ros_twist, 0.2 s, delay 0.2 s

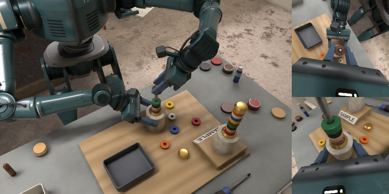R 448 167 70, 34 78 -53, 92 -40 1, 71. L 450 171 220, -31 -47 -83, -84 54 0, 32. Base. Camera 932 -81 784, -60 27 -75, 40 92 0

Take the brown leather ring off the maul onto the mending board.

right_twist: {linear: {x: 0.000, y: 0.000, z: 0.000}, angular: {x: 0.00, y: 0.00, z: 0.00}}
right_gripper: {position: 0.062}
left_twist: {linear: {x: -0.035, y: 0.108, z: 0.033}, angular: {x: -0.03, y: 0.00, z: 0.13}}
left_gripper: {position: 0.000}
cmd_vel: {linear: {x: 0.000, y: 0.000}, angular: {z: 0.00}}
